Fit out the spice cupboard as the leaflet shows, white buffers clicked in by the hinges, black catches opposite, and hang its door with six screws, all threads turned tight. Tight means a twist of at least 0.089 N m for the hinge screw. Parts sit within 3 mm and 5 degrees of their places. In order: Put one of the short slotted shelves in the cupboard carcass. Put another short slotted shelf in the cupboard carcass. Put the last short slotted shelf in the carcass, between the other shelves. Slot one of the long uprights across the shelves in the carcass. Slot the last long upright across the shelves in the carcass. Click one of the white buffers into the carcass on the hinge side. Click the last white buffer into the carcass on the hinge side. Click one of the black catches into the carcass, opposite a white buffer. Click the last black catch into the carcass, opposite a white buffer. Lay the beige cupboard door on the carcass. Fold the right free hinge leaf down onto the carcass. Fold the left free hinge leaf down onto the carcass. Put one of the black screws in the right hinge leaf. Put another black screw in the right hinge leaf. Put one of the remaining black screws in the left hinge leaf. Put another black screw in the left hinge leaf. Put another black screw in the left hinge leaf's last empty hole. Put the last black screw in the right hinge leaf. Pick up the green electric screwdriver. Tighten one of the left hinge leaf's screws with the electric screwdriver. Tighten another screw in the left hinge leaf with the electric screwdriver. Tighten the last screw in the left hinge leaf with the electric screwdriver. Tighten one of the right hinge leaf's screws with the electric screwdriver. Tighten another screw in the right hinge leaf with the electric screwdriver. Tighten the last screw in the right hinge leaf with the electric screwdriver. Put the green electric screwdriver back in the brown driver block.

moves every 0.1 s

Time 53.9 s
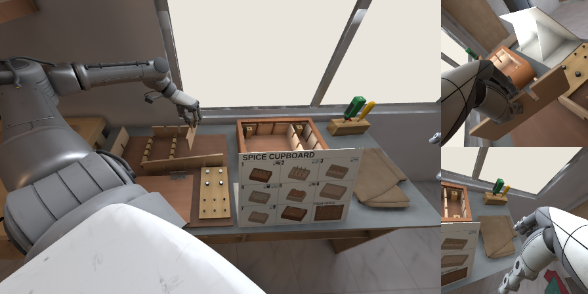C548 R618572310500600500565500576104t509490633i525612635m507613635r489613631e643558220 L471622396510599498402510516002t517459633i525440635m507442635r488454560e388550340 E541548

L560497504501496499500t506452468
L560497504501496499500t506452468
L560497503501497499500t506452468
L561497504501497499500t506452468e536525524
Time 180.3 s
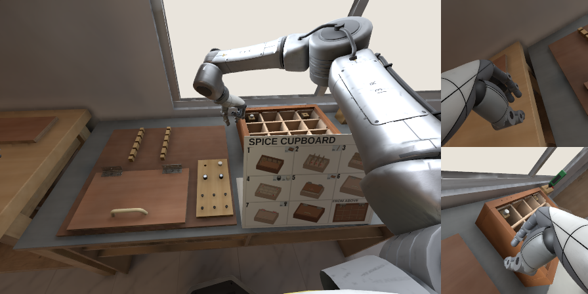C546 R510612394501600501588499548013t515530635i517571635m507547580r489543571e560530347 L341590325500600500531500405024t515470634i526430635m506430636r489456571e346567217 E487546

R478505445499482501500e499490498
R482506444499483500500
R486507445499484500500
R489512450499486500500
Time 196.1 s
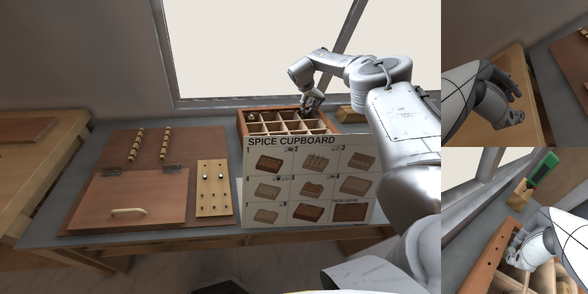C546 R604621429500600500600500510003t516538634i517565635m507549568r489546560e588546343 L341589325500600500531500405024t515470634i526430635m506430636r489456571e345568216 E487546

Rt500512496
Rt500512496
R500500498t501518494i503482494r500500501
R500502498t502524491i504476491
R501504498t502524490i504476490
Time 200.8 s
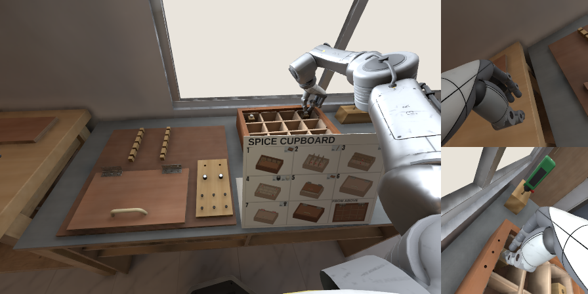C546 R604618429500600500600500510000t517539634i517560636m507547580r489544571e589544342 L341589325500600500531500405024t515470634i526430635m506430636r489456571e345568216 E487546

hold
Rt501504500
Rt501504500
R500500498
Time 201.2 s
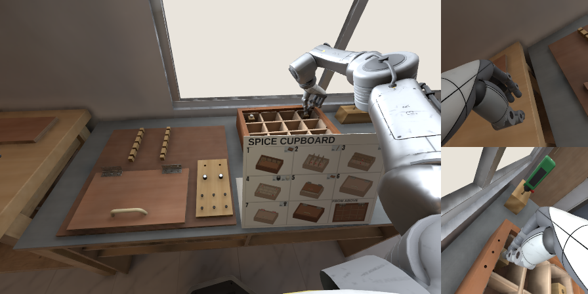C546 R604618429500600500600500510000t517542634i518556636m507547580r489544571e589544342 L341589325500600500531500405024t515470634i526430635m506430636r489456571e345568216 E487546

R500504498t500502499i500496498
R501507498t500504498i500494498m500500498r500500498
R501509499i501494498m500500497r500500497
R500510499t501507498i502490497m500500496r500500497
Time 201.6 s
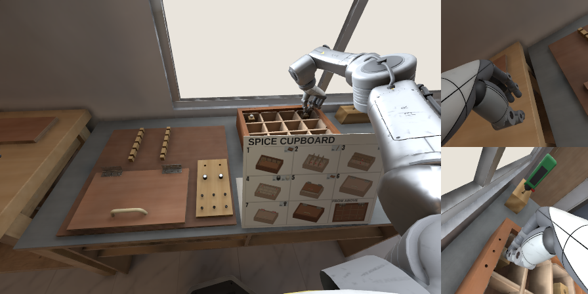C546 R604619429500600500600500510000t517542634i518555635m507547578r489544569e589545343 L341589325500600500531500405024t515470634i526430635m506430636r489456571e346568217 E487546

R500514499499500500500t501515495i503483494m500500496r500500497
R500515499t502522492i504477490m500500497r500500497
R500515499499500500500t502521492m500500497r500500497
R500512499t502521492m500500497r500501497
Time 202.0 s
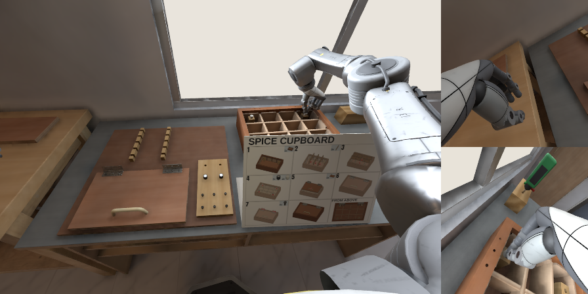C546 R605620430500600501600500510000t517544634i518555635m507547574r489544566e588546344 L341590326500600500531500405024t515470634i526430635m506430636r489456571e346568218 E487546

R501507499t502520492m500500497r500501497
R501502499t502520492m500500497r500501497
R500497499t502520492m500500497r500501497
R500495498t502520492m500501497
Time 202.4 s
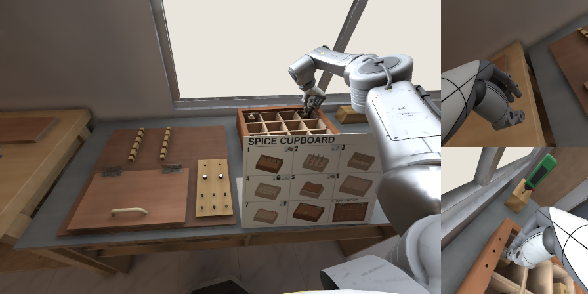C546 R604619429500600500600500510000t517544634i518554635m507547570r489545562e588545343 L341589326500600500531500405024t515470634i526430635m506430636r489456571e345568217 E487546

Rt502520492r500501499
Rt501514496i502487495
Rt501513496m500500501r500500501
Rt501513496i502489496m500500502r500500502
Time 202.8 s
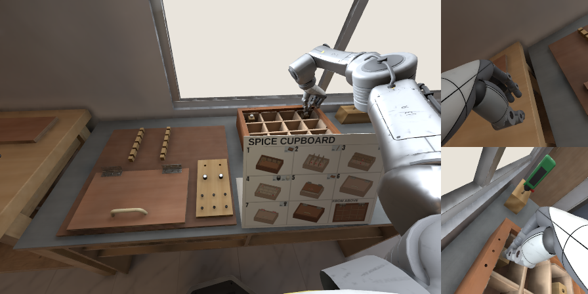C546 R604618429500600500600500510000t517543635i518554635m507548568r489546561e589544342 L341589325500600500531500405024t515470634i526430635m506430636r489456571e345567217 E487546

Rt501509497i501493497m500500503r500499503
Rt501509497m500500504r500499503
R501499499t501505499i500497499m500499504r500499503
Rt500505499i500499500m500499504r500499503
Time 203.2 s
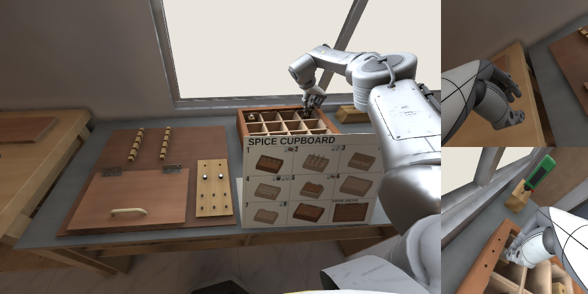C546 R604619429500600500600500510000t517542635i518553635m507547573r489545565e589544342 L341589325500600500531500405024t515470634i526430635m506430636r489456571e345567216 E487546

Rt501503499i500501500m500500504r500499504
Rm500500504r500499504
Rt501504498i501497499r500500502
Rt500503499i500501500r500500501
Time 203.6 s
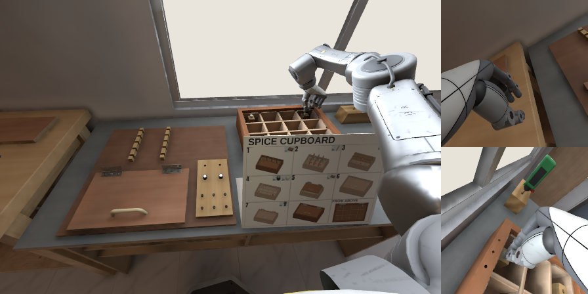C546 R604618429500600500600500510000t517542635i519554635m507547578r489544569e589544342 L341589325500600500531500405024t515470634i526430635m506430636r489456571e345567216 E487546

Ri500501500r500500501
Rt501504499i500500499
hold
Rt501503499i500501500
Rt500499499i499506501m500500501
Rt499492499i498514501m500500502r500500501
Rt499489499i498518501
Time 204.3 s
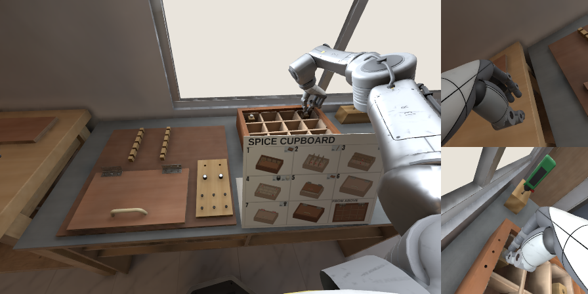C546 R604619429500600500600500510000t516537634i517561636m507547579r489544570e589544342 L341589325500600500531500405024t515470634i526430635m506430636r489456571e345568216 E487546

Ri499513499r500500501
Rt499495500
Rt500499501i499502500
hold
R501500498t500501500
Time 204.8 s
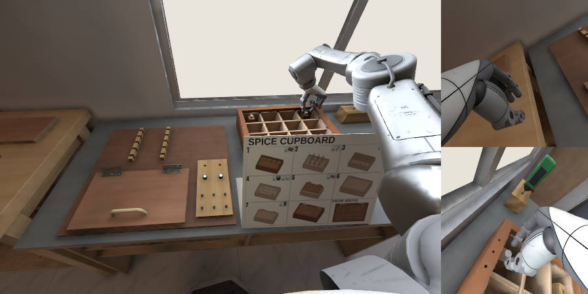C546 R604619429500600500600500510013t515530634i516571636m507547580r489544571e589544342 L341589325500600500531500405024t515470634i526430635m506430636r489456571e345568216 E487546

R501504498
R501507499
R500509499
R500507499
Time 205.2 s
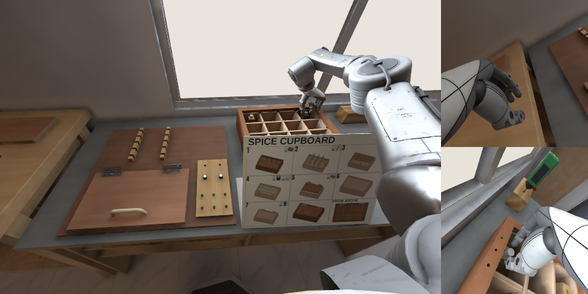C546 R604622429500600500600500510012t515531634i516571636m507547580r489544571e588546343 L341589325500600500531500405024t515470634i526430635m506430636r489456571e345568216 E487546

hold
R501500498
hold
hold
R500499499t500501500i500497500
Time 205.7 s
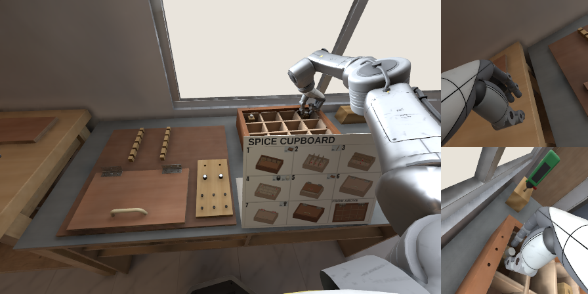C546 R604622429500600500600500510012t515531634i516571636m507547580r489544571e588546343 L341589325500600500531500405024t515470634i526430635m506430636r489456571e345568216 E487546

Rt501504500i501494500
Ri501494500
Ri501494500
Rt501503501i501494500
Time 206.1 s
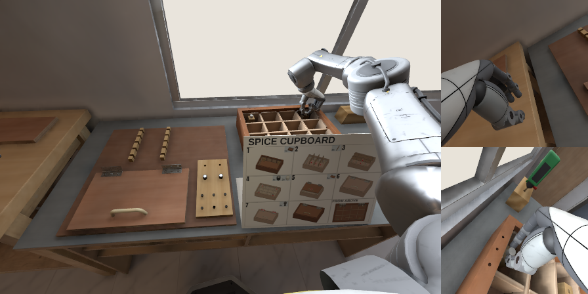C546 R604622429500600500600500510006t516534634i517565636m507547580r489544571e588547343 L341589325500600500531500405024t515470634i526430635m506430636r489456571e345568216 E487546

Ri501494500
Rt500502499i500496498
Rt501507497i501492496m500500498r500500498
Rt501511496i502488495m500500496r500500497
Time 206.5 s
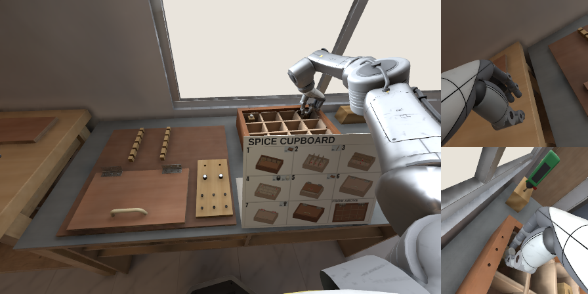C546 R604622429500600500600500510004t516535634i517563636m507547580r489544571e588547343 L341589325500600500531500405024t515470634i526430635m506430636r489456571e345568216 E487546

Rt501511497r500500497
Rt501510497m500500497r500500497
Rt501510497m500500497r500500497
Rt501510497m500500497r500500497
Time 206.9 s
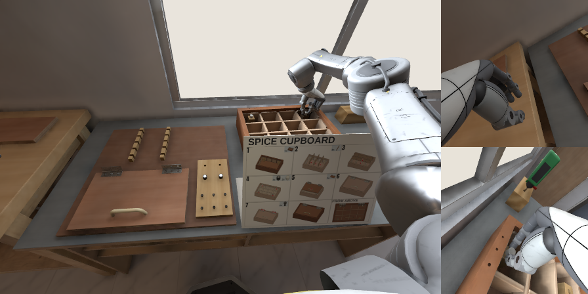C546 R604622429500600500600500510003t516535634i518562635m507547575r489544566e588547343 L341589325500600500531500405024t515470634i526430635m506430636r489456571e345568216 E487546

R500497499
Rt501510497m500500497r500501497
R500496499
R500495498t501510497m500500497r500501497
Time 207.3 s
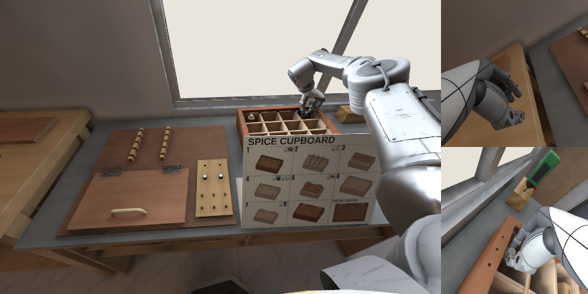C546 R604622429500600499600500510003t516535634i518563636m507547572r489544563e588546343 L341589325500600500531500405024t515470634i526430635m506430636r489456571e345567216 E487546

Rt501510497m500500497r500501498
hold
Rt501510497m500501498r500501499
hold
Rt501507498i501493498
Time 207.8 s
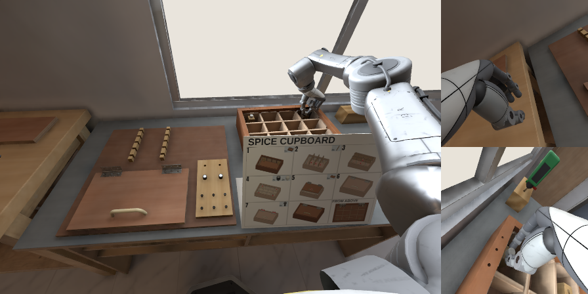C546 R604622429500600500600500510004t516535634i518562636m507548568r489546561e588546342 L341589325500600500531500405024t515470634i526430635m506430636r489456571e345567216 E487546

Rt500502500i500498500m500499500
Rt500499500i500501500m500499501
hold
Rt500499499i500501499
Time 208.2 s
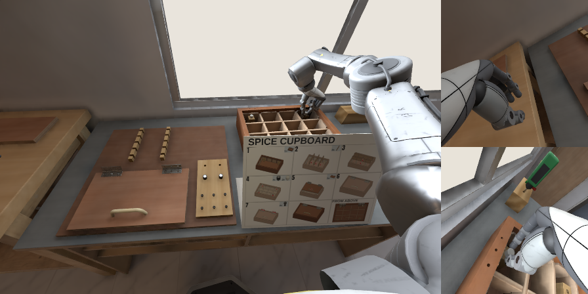C546 R604621429500600500600500510006t516534634i518564636m507547569r489546561e589546343 L341589325500600500531500405024t515470634i526430635m506430636r489456571e345568216 E487546

Rt500499500
Rt499496500i499503500
Rt499495500i499507500m500499503r500498504
Rt499497500i499506500m500497504r500498507
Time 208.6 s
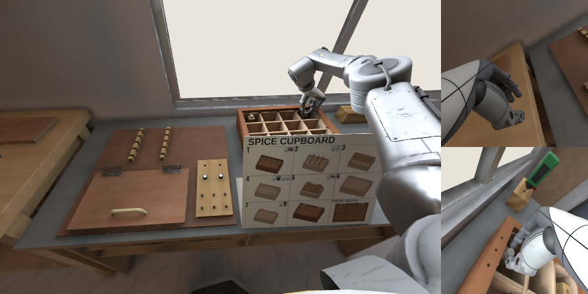C546 R604621429500600500600500510010t515531634i517568636m507547570r489545561e588546343 L341589325500600500531500405024t515470634i526430635m506430636r489456571e345568216 E487546

Rm499500507r500498507
R501495499m499500505r500499506
R500484499r500500504
R496474495500499500500m500500502
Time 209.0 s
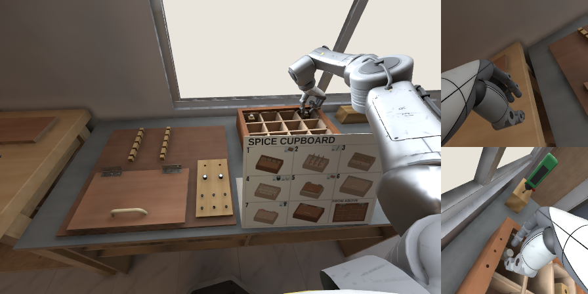C546 R604619429500600500600500510013t515530634i516572636m507546576r489543570e589544342 L341589325500600500531500405024t515470634i526430635m506430636r489456571e345568216 E487546

R485471487500497500500m500500503
R473475478500495500500r500500501
R463483472500493500500m500501502
R458492469500492500500
